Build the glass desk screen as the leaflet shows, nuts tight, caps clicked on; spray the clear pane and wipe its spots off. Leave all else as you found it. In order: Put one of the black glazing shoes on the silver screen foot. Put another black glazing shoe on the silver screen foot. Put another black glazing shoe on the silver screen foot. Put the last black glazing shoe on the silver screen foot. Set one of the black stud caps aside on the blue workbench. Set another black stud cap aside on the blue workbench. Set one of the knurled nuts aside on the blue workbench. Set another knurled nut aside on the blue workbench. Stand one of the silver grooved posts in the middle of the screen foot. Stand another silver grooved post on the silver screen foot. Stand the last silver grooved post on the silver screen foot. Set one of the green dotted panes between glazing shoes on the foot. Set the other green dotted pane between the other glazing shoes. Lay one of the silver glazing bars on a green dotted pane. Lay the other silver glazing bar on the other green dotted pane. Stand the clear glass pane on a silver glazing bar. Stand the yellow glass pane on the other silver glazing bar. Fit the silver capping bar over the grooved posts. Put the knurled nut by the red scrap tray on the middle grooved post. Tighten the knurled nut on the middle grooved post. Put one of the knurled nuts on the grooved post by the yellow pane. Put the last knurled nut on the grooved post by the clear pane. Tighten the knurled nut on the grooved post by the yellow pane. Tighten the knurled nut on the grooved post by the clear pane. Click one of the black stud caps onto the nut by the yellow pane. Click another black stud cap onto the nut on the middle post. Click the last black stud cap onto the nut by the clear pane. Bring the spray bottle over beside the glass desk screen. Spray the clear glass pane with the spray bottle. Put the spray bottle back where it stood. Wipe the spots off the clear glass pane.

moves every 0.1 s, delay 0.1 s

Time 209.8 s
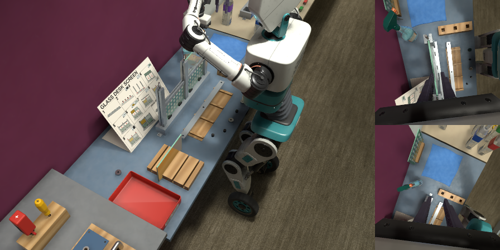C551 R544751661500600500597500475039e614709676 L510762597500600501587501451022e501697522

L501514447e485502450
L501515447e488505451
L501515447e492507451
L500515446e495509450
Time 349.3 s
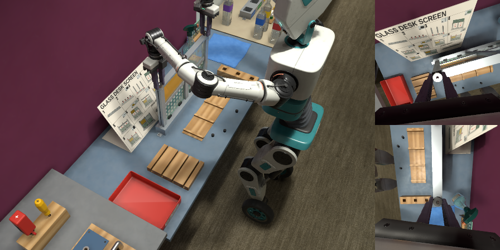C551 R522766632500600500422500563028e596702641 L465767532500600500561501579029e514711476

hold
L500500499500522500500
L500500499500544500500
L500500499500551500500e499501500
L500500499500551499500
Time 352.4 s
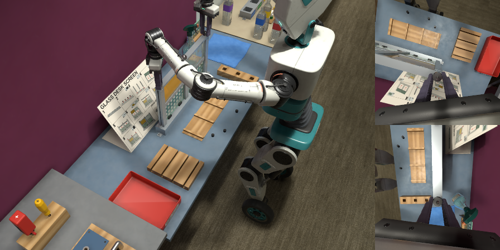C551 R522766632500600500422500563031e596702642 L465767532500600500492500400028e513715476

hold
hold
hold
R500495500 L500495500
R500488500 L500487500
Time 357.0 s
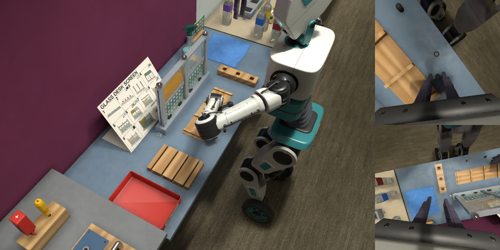C551 R567751649500600500425500434039e638705663 L531847521500600500551500414015e517747455

hold
hold
hold
L500494500
L500486500
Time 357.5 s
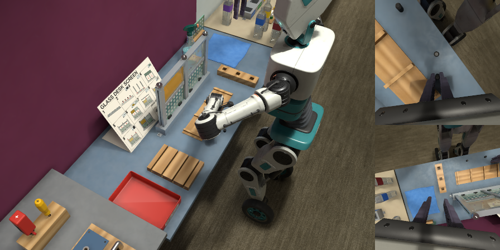C551 R567751649500600500425500434039e638705663 L531846521500600500551500414015e518747454

L498473500
L496461501
L489455502
L481453503e501477493
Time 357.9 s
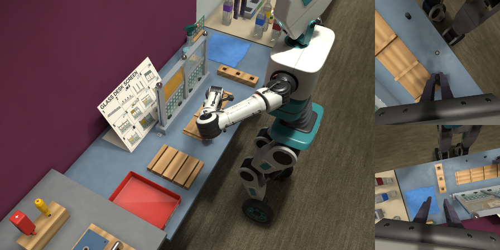C551 R567751649500600500425500434039e638705663 L529833522500600501551501414015e518742451

Re501496499 L474454504e500477497
L470456505e499481499
L468458505e500483501
L467458504
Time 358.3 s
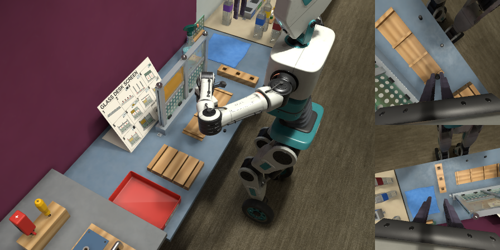C551 R567751649500600500425500434039e638704662 L516811524500600501551500414015e519731449

L467458505
L468458505
L468458505
L467458505
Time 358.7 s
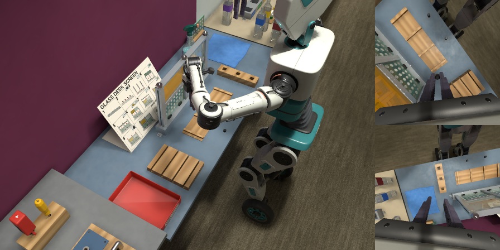C551 R567751649500600500425500434039e638705662 L502792526501600500551500414015e518725452

L468458505e496481514
L468458505
L467458505
L467458505
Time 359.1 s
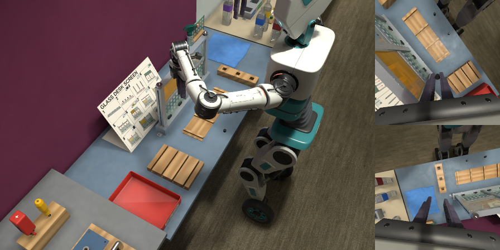C551 R567751649500600500425500434039e638704662 L488773528501600500551500414015e516718460

L467457505
L468458505
L467459506
L467465505
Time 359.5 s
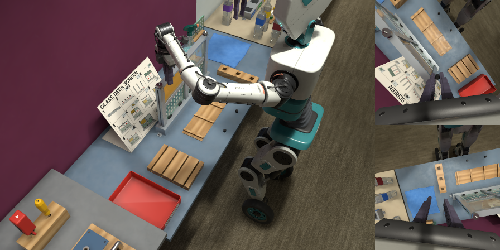C551 R567751649500600500425500434039e638704662 L473754531501600501551500414015e514711473

L474490504
L483516502e498503508
L491525500
L497518500
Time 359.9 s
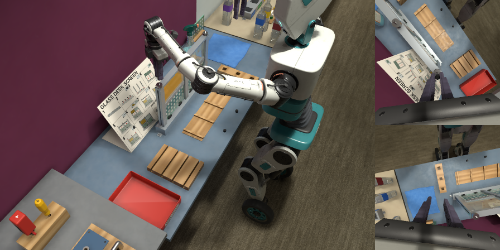C551 R567751649500600500425500434039e638704662 L466755532501600500551499414015e514709479

L500509500
L500503500
hold
hold
hold
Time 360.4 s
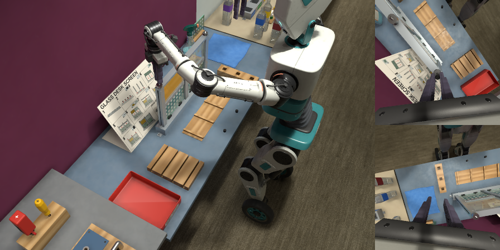C551 R567751649500600500425500434039e638704662 L465759532500600500551500414015e513711478

L500502500
L500503500
L500504500
L500505500
L500505500
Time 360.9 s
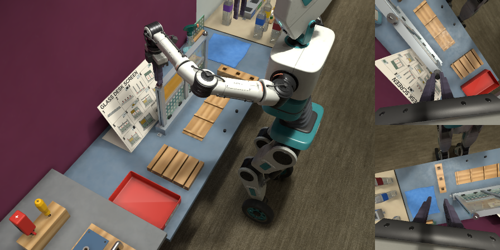C551 R567751649500600500425500434039e638704662 L465760532500600500551500414015e513712477

L500505500
L500505500
L500506500
L500505500
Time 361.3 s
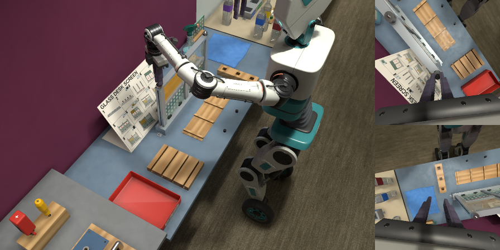C551 R567751649500600500425500434039e638704662 L465762532500600500551500414015e513713477

L500506500
L500507500
L500508499
L499500500
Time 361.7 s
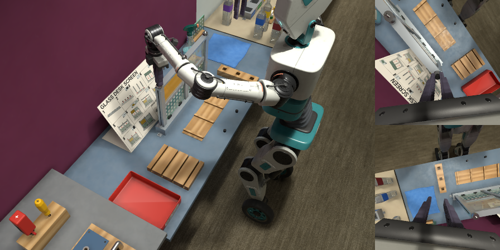C551 R567751649500600500425500434039e638704662 L465762532500600500551500414015e513713476

hold
hold
hold
hold
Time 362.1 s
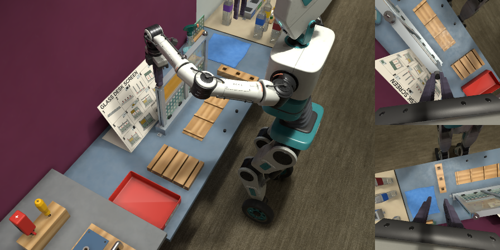C551 R567751649500600500425500434039e638704662 L465762532501600500551500414015e513714477

hold
L500500499500499500511
hold
hold
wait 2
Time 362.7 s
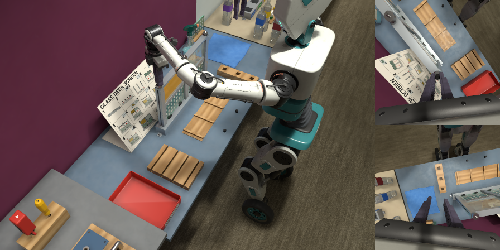C551 R567751649500600500425500434039e638704662 L465762532501600500552500414020e513714477

hold
L500497500
L500492500
L501482501
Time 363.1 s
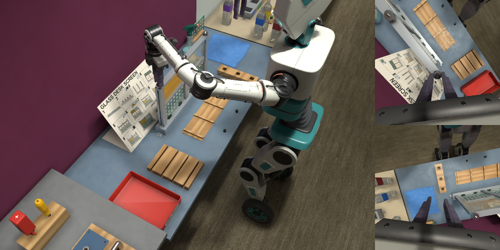C551 R567751649500600500425500434039e638704662 L465762532501600500552500414026e513713477

L503470502
L511473504500501500512
L525495510
L535517514
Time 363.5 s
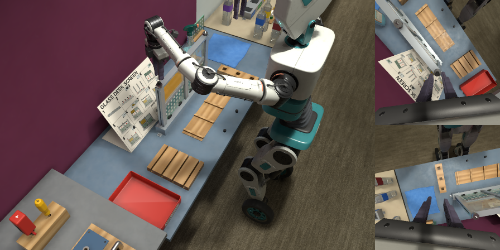C551 R567751649500600500425500434039e638704662 L467752533501600500551500414026e514709479

L538529514e499509484
L538533514
L537535514
L537536512
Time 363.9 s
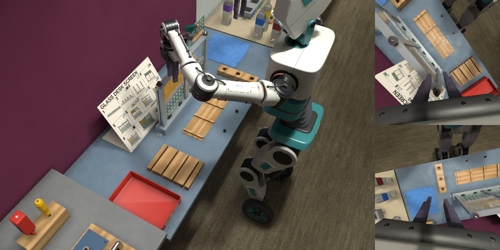C551 R567751649500600500425500434039e638704662 L485764539500600500551500414038e513714471

L537536510
L538535507
L538535504500500500500e499511495
L538536500e500509494
